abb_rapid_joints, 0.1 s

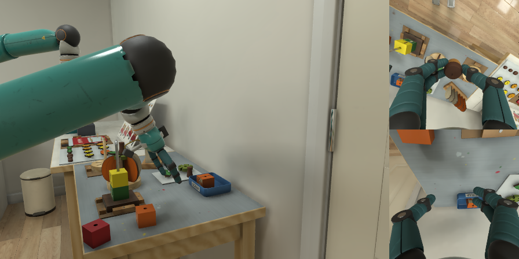R joints 135 59 -98 106 81 -76 5, 591 -134 103, 43 -13 -90, 31 95 1, 72, tips 0 -45 145, 12 44 147, -12 44 147. L joints 158 75 -103 100 -55 96 150, 468 202 264, 0 0 -100, -10 99 0, 22, tips 0 20 145, 12 -19 146, -12 -20 146. Torso joints 360. Base. Camera 130 -718 361, 68 71 -18, 72 -69 -2
T_ROB_R: MoveAbsJ [134.7,59.4,-98.1,105.5,80.9,-76.0,4.8], vmax, fine, tool0;
T_ROB_R: g_MoveTo 72.2;
T_ROB_R: Set_thumb [0.0,-45.2,145.4];
T_ROB_R: Set_index [11.5,44.0,146.5];
T_ROB_R: Set_middle [-11.5,44.0,146.8];
T_ROB_L: MoveAbsJ [158.4,75.3,-102.9,100.5,-55.4,95.7,149.7], vmax, fine, tool0;
T_ROB_L: g_MoveTo 22.3;
T_ROB_L: Set_thumb [0.0,20.3,144.6];
T_ROB_L: Set_index [11.5,-18.6,145.6];
T_ROB_L: Set_middle [-11.5,-19.6,146.0];
Set_torso [359.7];
Set_base [0.0,0.0,0.0];

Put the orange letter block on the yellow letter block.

T_ROB_R: MoveAbsJ [136.5,63.5,-98.8,116.7,80.6,-77.5,11.7], vmax, fine, tool0;
T_ROB_R: g_MoveTo 72.5;
T_ROB_R: Set_thumb [0.0,-45.5,145.4];
T_ROB_R: Set_index [11.5,44.4,146.6];
T_ROB_R: Set_middle [-11.5,44.3,146.8];
T_ROB_L: g_MoveTo 7.7;
T_ROB_L: Set_thumb [0.0,6.8,139.6];
T_ROB_L: Set_index [11.5,-8.7,142.8];
T_ROB_L: Set_middle [-11.5,-5.2,140.5];
Set_base [0.1,0.0,0.0];
